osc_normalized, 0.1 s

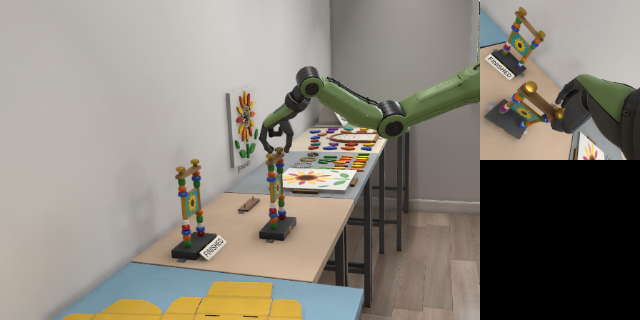R 541 -605 246, -19 -11 -98, 52 -86 0, 32, tips 15 23 124, 23 70 125, 6 70 125, -10 40 66. Base. Camera 1554 459 554, -62 -76 -22, -77 64 -6

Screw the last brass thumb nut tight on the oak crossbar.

[-0.004, 0.004, -0.003, -0.017, 0.020, 0.045, 0.34, 0.000, 0.000, 0.000, 0.000, 0.000, 0.000, 0.000, 0.000, 0.000, 0.000, 0.000, 0.000, 0.000, 0.000, 0.000]
